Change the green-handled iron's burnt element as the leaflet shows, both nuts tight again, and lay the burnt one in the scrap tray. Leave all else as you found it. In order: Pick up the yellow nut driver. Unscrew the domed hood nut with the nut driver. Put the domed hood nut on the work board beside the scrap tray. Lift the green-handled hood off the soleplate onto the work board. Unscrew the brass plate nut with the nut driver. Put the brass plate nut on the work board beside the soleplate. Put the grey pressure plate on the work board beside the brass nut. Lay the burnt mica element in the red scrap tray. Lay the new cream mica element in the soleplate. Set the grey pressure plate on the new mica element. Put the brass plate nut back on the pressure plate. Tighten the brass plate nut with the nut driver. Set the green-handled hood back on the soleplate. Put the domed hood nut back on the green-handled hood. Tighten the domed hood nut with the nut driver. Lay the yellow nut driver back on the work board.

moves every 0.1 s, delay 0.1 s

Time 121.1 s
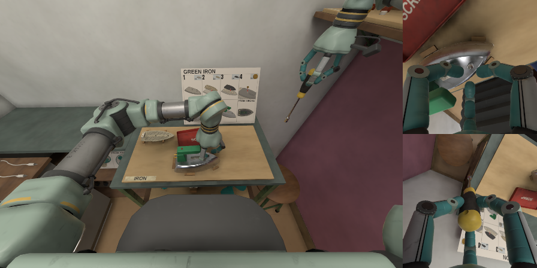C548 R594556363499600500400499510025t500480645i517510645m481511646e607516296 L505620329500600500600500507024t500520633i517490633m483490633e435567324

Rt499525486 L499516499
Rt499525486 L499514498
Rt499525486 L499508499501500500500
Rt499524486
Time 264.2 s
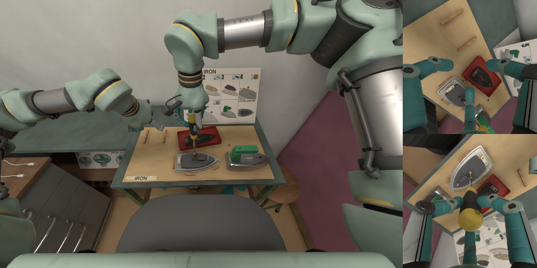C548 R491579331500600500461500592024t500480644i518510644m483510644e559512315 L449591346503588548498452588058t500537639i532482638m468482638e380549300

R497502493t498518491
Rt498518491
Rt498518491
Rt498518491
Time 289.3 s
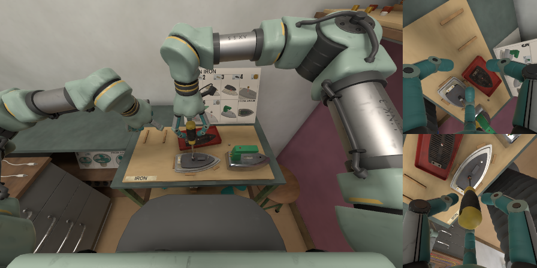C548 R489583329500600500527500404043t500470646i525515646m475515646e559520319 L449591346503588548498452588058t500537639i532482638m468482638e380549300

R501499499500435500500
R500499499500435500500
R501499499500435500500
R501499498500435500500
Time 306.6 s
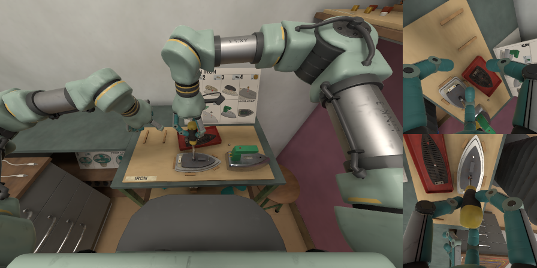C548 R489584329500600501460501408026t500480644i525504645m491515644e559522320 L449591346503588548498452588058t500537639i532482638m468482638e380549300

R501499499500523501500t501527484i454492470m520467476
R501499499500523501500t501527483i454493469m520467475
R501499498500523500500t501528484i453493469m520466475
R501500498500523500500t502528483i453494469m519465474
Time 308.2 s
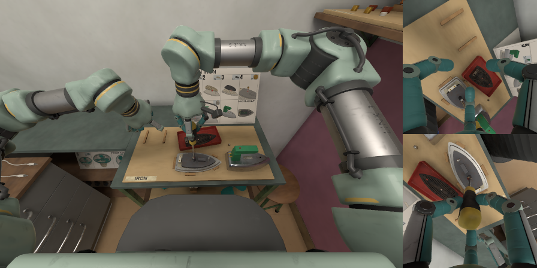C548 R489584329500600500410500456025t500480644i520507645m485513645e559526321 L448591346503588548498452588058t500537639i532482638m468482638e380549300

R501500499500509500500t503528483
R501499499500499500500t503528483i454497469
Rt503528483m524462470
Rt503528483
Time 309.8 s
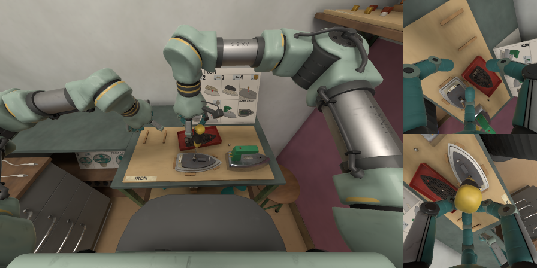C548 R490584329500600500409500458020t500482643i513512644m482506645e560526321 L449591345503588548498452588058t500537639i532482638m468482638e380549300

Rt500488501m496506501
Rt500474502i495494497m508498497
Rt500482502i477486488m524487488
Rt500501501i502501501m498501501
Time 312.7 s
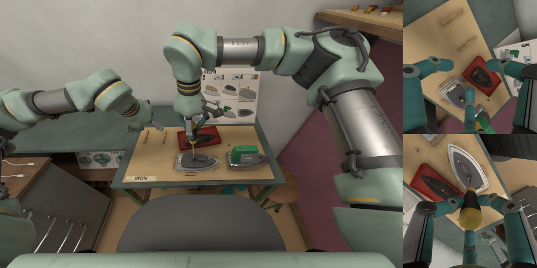C548 R490583329500600500409500458025t500481645i520510646m482510645e560525321 L449591346503588548498452588058t500537639i532482638m468482638e380549300

R501492499
R501492499
hold
hold
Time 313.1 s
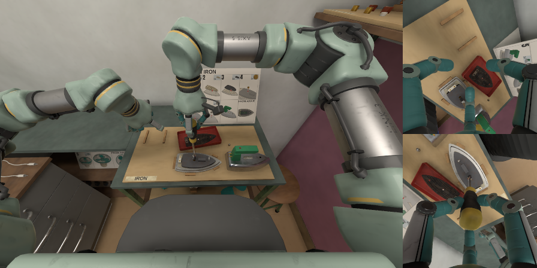C548 R490580329500600500409500458025t500481645i520510646m482510645e560524320 L449591346503588548498452588058t500537639i532482638m468482638e380549300

hold
R501490499
R502483499500499500500
R505477500500497500500
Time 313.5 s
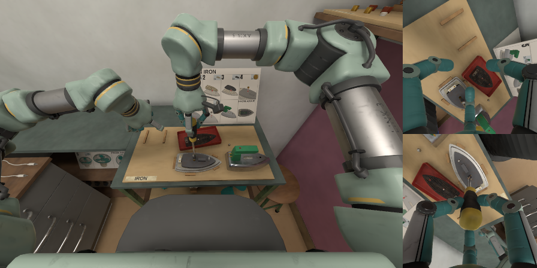C548 R490579329500600500409500458025t500481645i520510646m482510645e560523320 L449591345503588548498452588058t500537639i532482638m468482638e380549300

R510478501500492500500
R522482505500483500500
R534487509500473500500i464482473m535482474 L503499499
R543491512500466500500 L512498497498500500500
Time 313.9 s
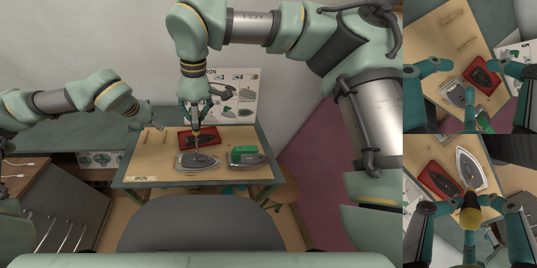C548 R495572330500600500416500445025t500481645i520510646m482510645e563518318 L449591346503588548498452588058t500537639i532482638m468482638e380549300

R546492514500463500500 L524498495497500500500
R547492514500462500500 L539498492495500501500
R547492514500461500500 L550499490493500501500
R546491514500461500500 L557499488491500501500
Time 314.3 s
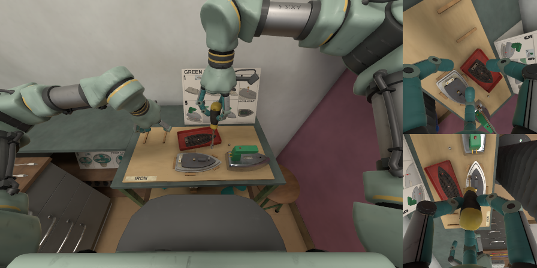C548 R511569336500600500450500413025t500481645i520510646m482510646e576515314 L458591344502590544498456590058t500537639i532482638m468482638e386548305

R546492514500461500500 L559498488491500500500
R546491513500461500500 L560498487491500500500
R546491513501461500500 L560498487491500500500
R546491514501461500500 L560499487491500500500
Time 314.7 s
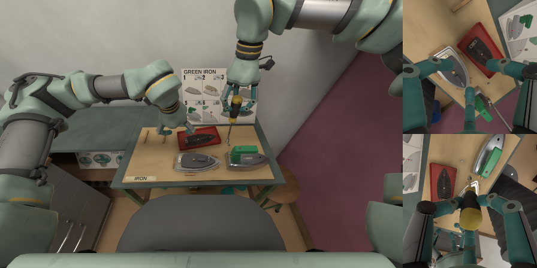C548 R528567341500600499498499400025t500481645i520510646m482510646e588513308 L479591339502594533498467594058t500537639i532482638m468482638e406545317

R546492514501461500500 L560499488492500500500
R545491514500461500500 L559498488492500500500
R545491514500461499500 L559498488491500500500
R544491514500461499500 L558498488491500500500
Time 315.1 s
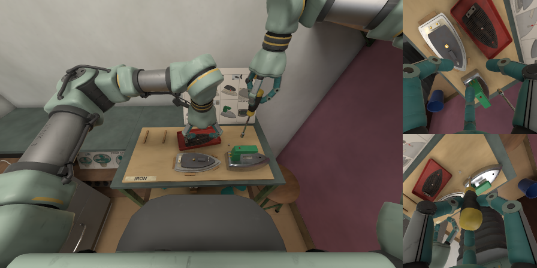C548 R545564347499600500546500411025t500481645i520510646m482510645e598511301 L502591335501597522498478597058t500537639i532482638m468482638e429544324

R544491513501461499500 L558499488491500500500
R544491513501461500500 L558499487492500500500e560504497
R544491513501461500500 L558499487492500500500e559506494
R544492514500461500500 L558500487492501500500
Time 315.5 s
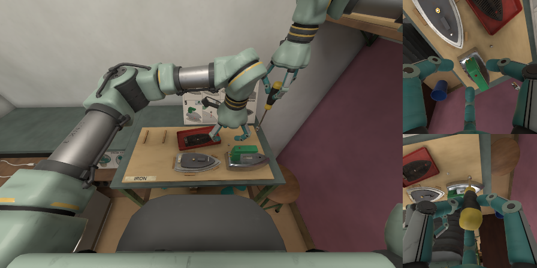C548 R562561352499600500583500444025t500481645i520510646m482510646e603509296 L524591330500599511498489599058t500537639i532482638m468482638e451543325

R544490514500461499500 L555502489492501500500
R544492514500461499500 L541516491494500500500
R543491513501461499500 L525528494496500499500
R540491513501463500500 L510530497
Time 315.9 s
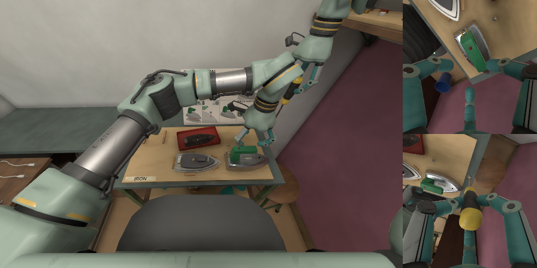C548 R579559358500600499599500489025t500481645i520510646m482510645e605509293 L542596326499600501498499600058t500537639i532482638m468482638e472546320

R536491512501467500500 L502525498
R528493509500474499500m535483474 L499514499
R519495505500482499500
R510497501500490499500
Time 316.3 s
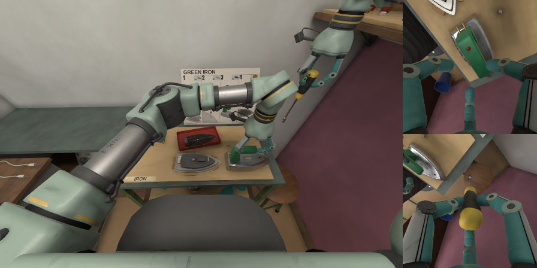C548 R592557363499600500596501528025t500481645i520510646m482510645e605509293 L544604326500600500499500600058t500537639i532482638m468482638e474553320

Ri463483472
hold
hold
R498498499
hold
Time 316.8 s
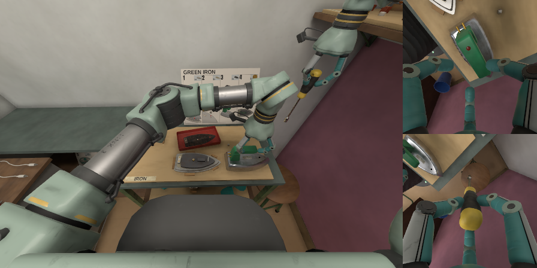C548 R594557363500600500594500534025t500481644i519510646m482510646e605509294 L544604326500600500499500600058t500537639i532482638m468482638e474553320

hold
L498498499
Rm536483473 L496498498
hold
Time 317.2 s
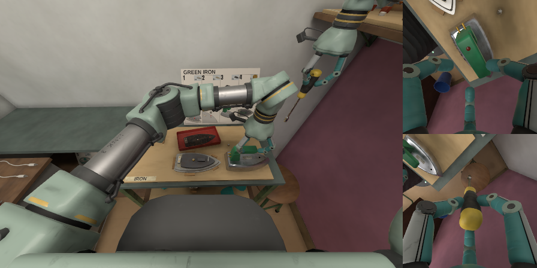C548 R594557363500600500594500534025t500481644i519510646m482510646e604509294 L544604326500600500499500600058t500537639i532482638m468482638e474553320

hold
hold
L499508499
L499516500
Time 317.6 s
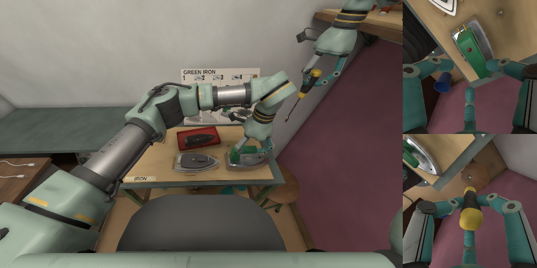C548 R594557363500600500594500534025t500481644i520510646m482510645e604509294 L543604326500600500499500600058t500537639i532482638m468482638e473553320

Ri462482471 L499523500500501500500
L499523500
L499521499
L499517499
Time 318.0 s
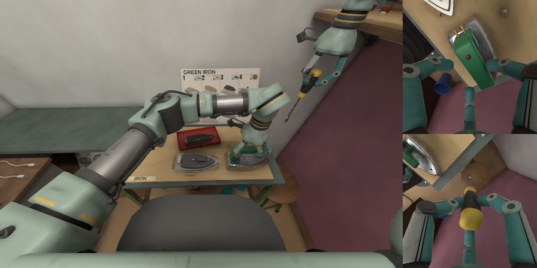C548 R594557363500600500594500534025t500481644i519510646m482510645e604509294 L543613326500600500499500600058t500537639i532482638m468482638e473558320

L499510498
hold
hold
Lt500498498i497502495m504502495
Lt500488494i490506494m511506494
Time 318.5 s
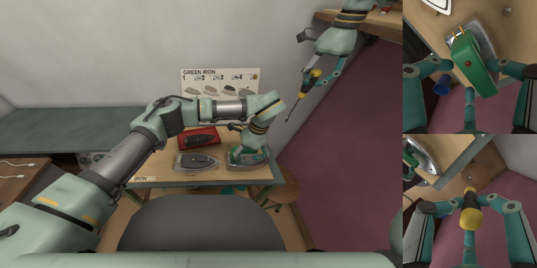C548 R594557363500600500594500534025t500481644i519510646m482510645e604509294 L543616326500600500499500600058t500537639i532482638m468482638e473561320

Li490506495
Lt500502501i491505498m509505498
Lt500507503i499501499
Lm504503500
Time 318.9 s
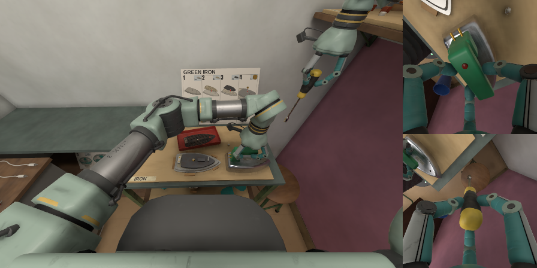C548 R594557363500600500594500534025t500481644i519510646m482510645e604509294 L543617326500600500499500600040t500530635i523486633m478487633e473561319

Lt500496497i494504497m505503497
Lt500484491i483511489m515509489
Lt500476485i474515480m523514480
Lt500478486i478513482m521514481
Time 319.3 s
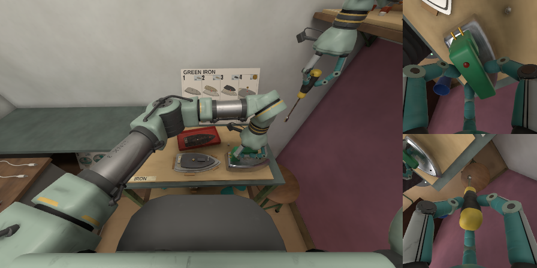C548 R594557363500600500594500534025t500481644i519510646m482510645e604509294 L543616326500600500499500600030t500531635i516490630m485490630e473561320

Lt500476485i483515487m517515486
Lt500477486i489515492m512515491
Rt501523487i461483470 Lt500477485i488516490m513516489
Lt500476483i488517487m513517486
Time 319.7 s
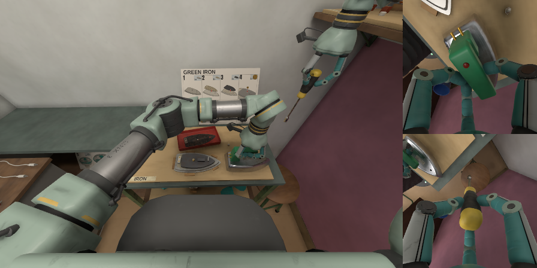C548 R594557363500600500594500534025t500481644i519510646m482510645e604509294 L543616326500600500499500600020t500530635i507490627m494490628e473561320

hold
hold
L498492499i489517486m512517485
L498483499e502494500
L497468499
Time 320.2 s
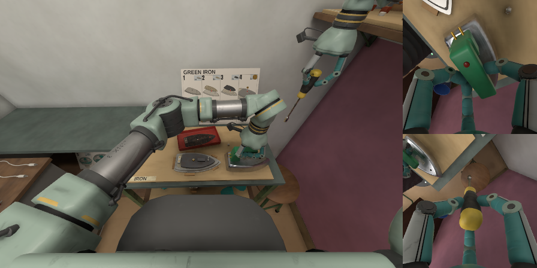C548 R594557363500600500594500534025t500481644i519510646m482510646e604509294 L543616326500600500499500600020t500531635i507491628m494491629e473561320

L494459499i490517487m511518486
L478461498
L460472497499501500500
L446484498
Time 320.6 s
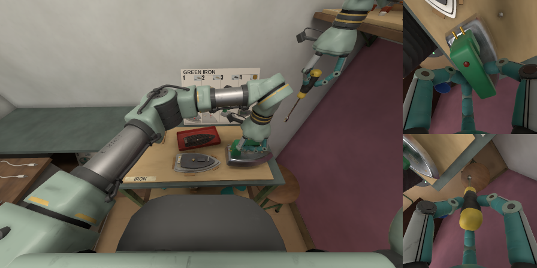C548 R594557363500600500594500534025t500481644i519510646m482510646e604509294 L541604326500600500500500600020t500531635i507491628m494491629e471554321

L440493498t500475482i491518487m510518486
L439497498499501501500
R499498498 L439498497
Rt501522488 L440498497498501501500m508518486e444504501
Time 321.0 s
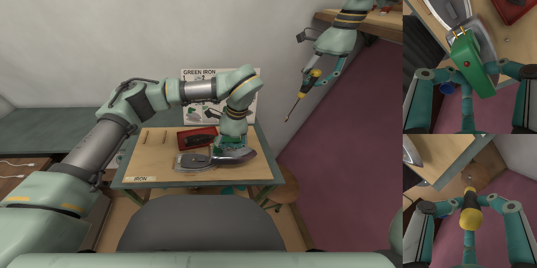C548 R594557363500600500594500534025t500481644i519510646m482510646e605509294 L520601326500600499501501600019t500531634i507491628m494491629e451552325

Re495504504 L440498497i492518488e444506497
L441499497
L444500497499501501500
L457510497i493518488m507518487
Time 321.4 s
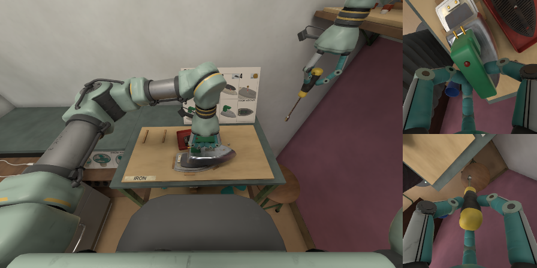C548 R594556363500600500594500534025t500481645i519510646m482510646e604508293 L498599325500600498501502600019t500532634i507492628m494492629e429553324

L472521498
L487525499i494519489m507519487
L496522499
L499512499
